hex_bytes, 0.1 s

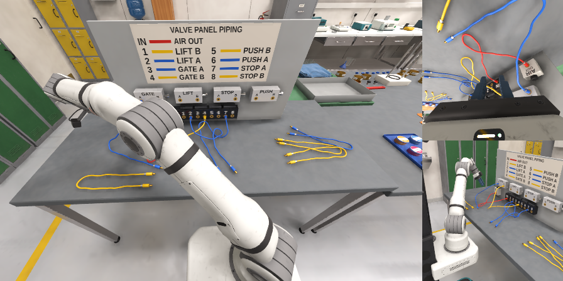R -354 404 508, 34 85 40, -75 -1 66, 28. Base. Head -3 46. Camera 597, 0 72 70, 100 0 0

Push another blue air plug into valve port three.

8CC7418208AE7FC925BE9800800800800800
